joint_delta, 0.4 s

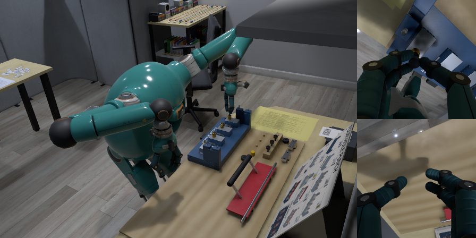R joints 123 113 -76 132 114 -94 -25, 349 -344 144, -1 -1 -100, 30 95 -1, 28, tips 0 -23 145, 12 22 146, -12 21 146. L joints 142 78 -92 135 -65 80 27, 353 154 124, 0 0 -100, 57 -82 0, 7, tips 0 12 145, 12 -12 147, -12 -13 146. Torso joints 371. Base. Camera 886 -1003 852, -50 70 -52, 84 54 -7

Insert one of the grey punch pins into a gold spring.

R500500500500500500500501t500500500i500500500m500500500 L488497495507483489506493t500490496i500509497m500508497
